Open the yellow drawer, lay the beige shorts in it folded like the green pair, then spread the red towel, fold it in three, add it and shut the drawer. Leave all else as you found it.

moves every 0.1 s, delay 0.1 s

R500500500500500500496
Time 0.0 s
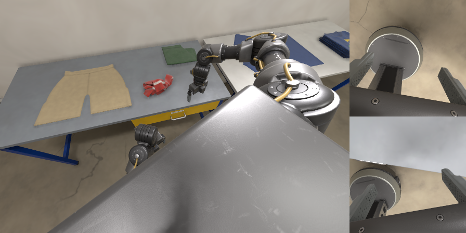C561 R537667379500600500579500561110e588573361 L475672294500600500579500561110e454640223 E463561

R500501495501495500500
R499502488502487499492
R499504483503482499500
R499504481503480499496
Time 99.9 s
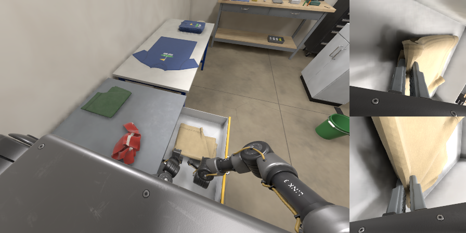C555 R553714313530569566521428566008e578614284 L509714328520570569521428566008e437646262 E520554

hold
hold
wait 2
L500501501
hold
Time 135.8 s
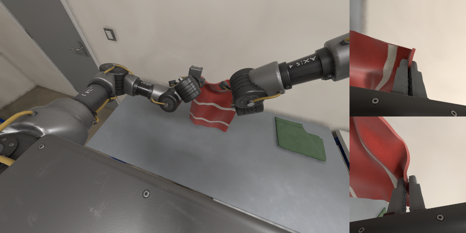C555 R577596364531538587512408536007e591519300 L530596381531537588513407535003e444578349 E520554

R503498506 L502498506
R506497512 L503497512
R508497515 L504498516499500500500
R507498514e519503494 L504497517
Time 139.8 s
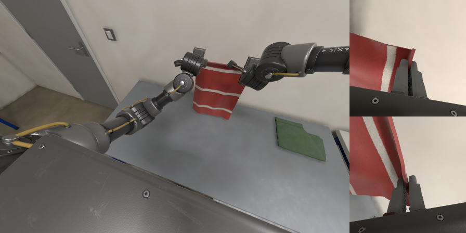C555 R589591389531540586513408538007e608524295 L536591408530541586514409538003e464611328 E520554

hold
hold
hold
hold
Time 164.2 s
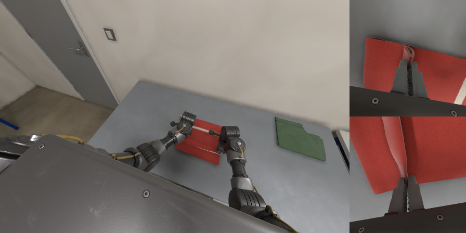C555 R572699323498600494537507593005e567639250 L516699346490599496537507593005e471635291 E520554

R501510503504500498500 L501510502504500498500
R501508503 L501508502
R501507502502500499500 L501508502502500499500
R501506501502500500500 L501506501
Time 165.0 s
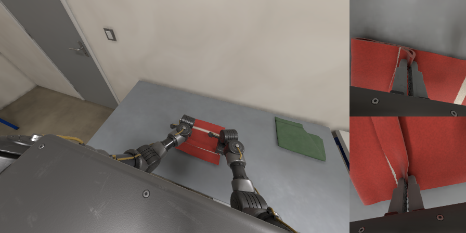C555 R573704325499600500537500593005e569639249 L517704348493600502537500593005e471636289 E520554

hold
R501502502500500500510 L500503502500500500510
R502502505500500500525 L501503505500500500525
R503502507 L502502507
R503502508 L503502509
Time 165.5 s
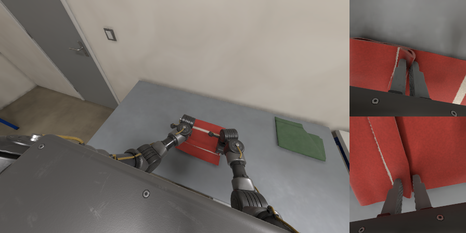C555 R574705327500600500537500593026e569639250 L517704349493600502537500593014e472636290 E520554

R504501509 L504501509
R505501511 L504501510
R505501513 L505501513
R506501515 L506502515
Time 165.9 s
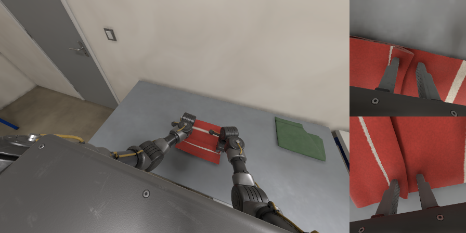C555 R575705330499600499537501593030e570637254 L519705353493600502537501593030e475633293 E520554

R506502515 L506502515
R506501515 L506501515
R506501515 L506501515
R506501515 L506502514
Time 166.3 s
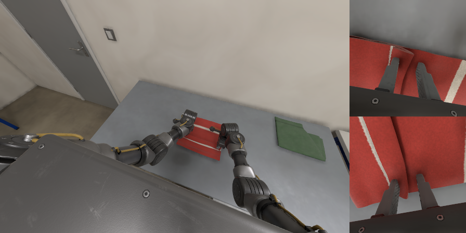C555 R577705336499600499537501593030e572634260 L521705359493600502537501593030e479629298 E520554

R506501514 L505501514
R505501512500500500503 L505501513501500500503
R504499510 L504499511
R503496509501500499504 L504496509500500500504
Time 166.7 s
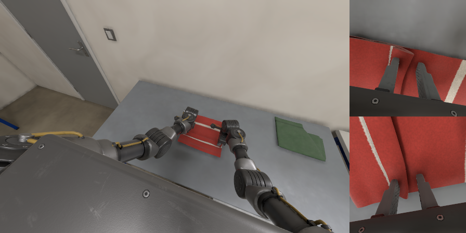C555 R579705341499600499537501593030e573630266 L523705364493600502537501593030e484624304 E520554

R503492509 L503491508
R503487508 L503488507
R503484507 L502484506
R502484505 L502483506
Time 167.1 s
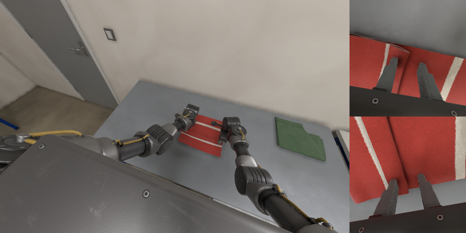C555 R581701344500600500537500593034e574628268 L524701366493600502537501593034e485621306 E520554

R501489504 L501489503
R500496501500500500503 L501496501500500500503
hold
hold
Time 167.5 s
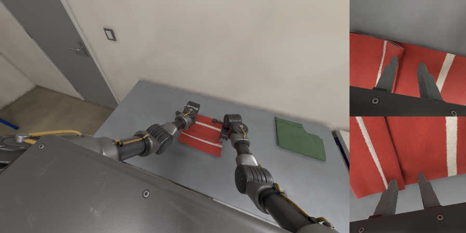C555 R581697345500600500537500593034e574628269 L524697368493600502537501593036e485621307 E520554

hold
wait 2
R492499492500500500495 L500499489501500499495
R484498485501500500490 L500499478501500499490
R479498481 L499499471501500499500
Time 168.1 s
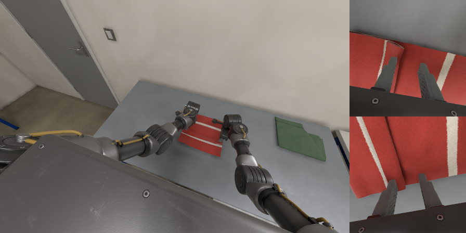C555 R580697344500600500537500593037e573629267 L525697366493600503537500593037e484622305 E520554

R480497481502500499492 L499498472501500499496
R483499484 L500499475501500499500
R485500486501500500496 L501500479501500499496
R488500489501500500500 L501501483501500499500
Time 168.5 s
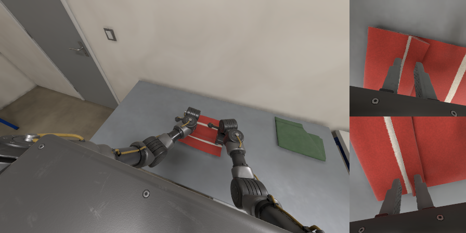C555 R572696337501600503537497593022e570635259 L525696356495600504537498593023e479631296 E520554

R489500490501500499496 L500501486501500499495
R492500493501500499500 L499500489501500499500
R495501496501500500500 L499500493501500499500
R498502498501500500500 L500502497
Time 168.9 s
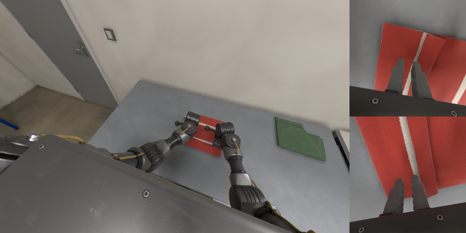C555 R568696333502600504537495593014e568638253 L525696349497600506537495593014e475634291 E520554

R500504499 L501504499
R500507500 L501506500
R500510500 L500509500
R500512500 L499512500e500500499
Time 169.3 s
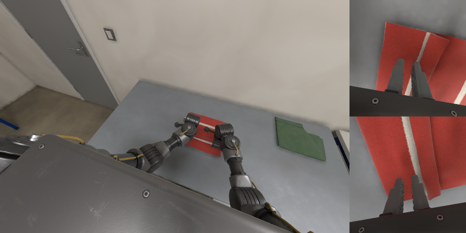C555 R567698332502600505537495593014e568638252 L525698348497600507537495593014e475635289 E520554

R500513500 L500514500e499500500
R500515500 L499515500e500500501
R500500500 L500500500
hold
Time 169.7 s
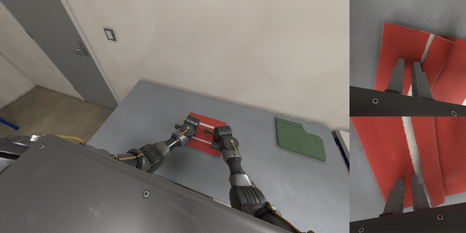C555 R567704332502600505537495593014e568638253 L525703349497600507537495593014e475635290 E520554

hold
hold
hold
hold
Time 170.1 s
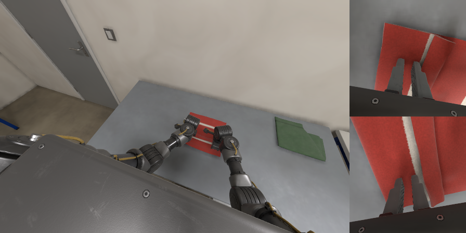C555 R567702332502600505537495593014e568638252 L525702349497600507537495593014e474635290 E520554

hold
R500499500e500503500 L500499500e501503501
Re499507500 Le499507501
R500499500e499512499 Le498511502
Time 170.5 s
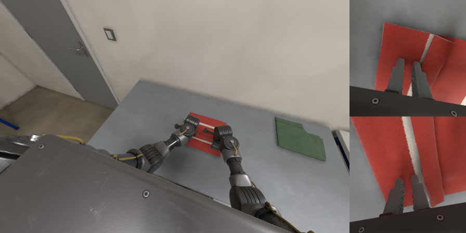C555 R567702332502600505537495593014e568638252 L525702348497600507537495593014e474635289 E520554

Re498514499 Le496514502
Re498517499 L500499500e496517503
Re498519500 Le495519504
Re498521501 Le495521505
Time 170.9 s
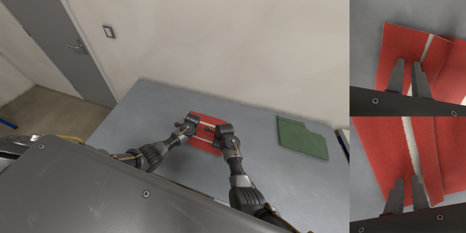C555 R567696332502600505537495593014e568638252 L525696348497600507537495593014e473635290 E520554

Re497521501 Le495521506
Re497521502 Le496520507
Re497520502 Le496520507
Re498520503 Le496520507
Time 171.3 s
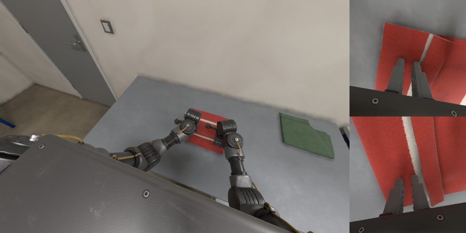C555 R567687332502600505537494593014e567638252 L525687348497600507537495593014e471635292 E520554

Re498519503 Le497519507
Re498517503 L500500500e498516506
Re499515503 Le499514506
R500501500e499512503 L500501500e499511505
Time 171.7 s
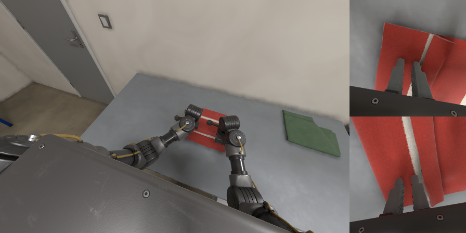C555 R567679332502600505537495593014e566638253 L525679348497600507537495593014e469634295 E520554

Re499509502 Le500509503
L500501500
hold
L500500500
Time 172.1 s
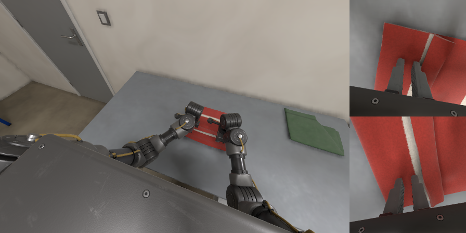C555 R567675332502600505537495593014e565637254 L525675348497600507537495593014e469634296 E520554

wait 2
R500500499 L500500499
R499500497 L498500497 B502500499
R498500495 L497500495 B505500499
R496501493 L497501493 B508500498
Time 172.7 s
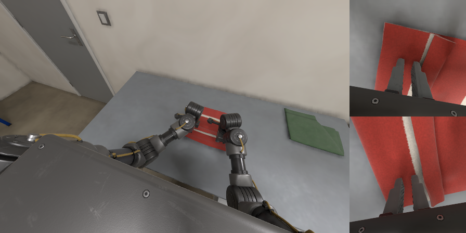C555 R567675332502600505537495593014e565637253 L525675348497600507537495593014e469634296 E520554

R495501492 L496501491 B510500497
R495501490 L495501489 B512500497
R494500488500499500500 L493500488 B513500497
R493500487 L492500486500499500500 B514500496
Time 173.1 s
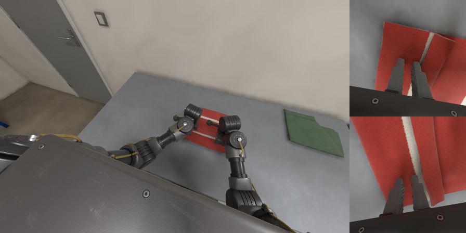C555 R565675328502600505537495593014e564639250 L523675344497600507537495593014e466636294 E520554

R493500487 L492500486 B515500496
R493501486 L493500486 B516500496
R493501488500499500500 L492501487 B515500496
R492500488 L492501487499499501500 B514500496
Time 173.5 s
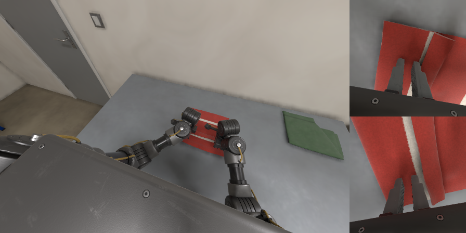C555 R562675323502600505536494593014e563641245 L520675339497600507536494593014e461638292 E520554

R493499489 L493500488 B512500497
R494500491 L493499490500499500500 B510500498
R495500494499499500500 L494500493 B508500498
R496500496 L496500495 B505500498
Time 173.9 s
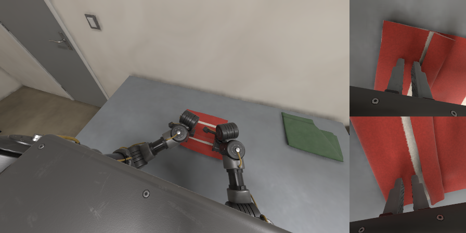C555 R560675318502600505536494593014e562642241 L517675334497600507535495593014e456639290 E520554

R497500498 L498500497
R498500499
L498500500500499500500
hold
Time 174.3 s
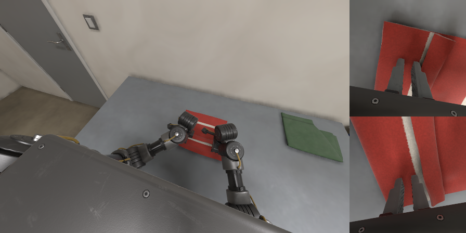C555 R558675317502600504535495594014e562642240 L516675332497600507535495594014e455640289 E520554

R499500501 L499500501
hold
hold
hold
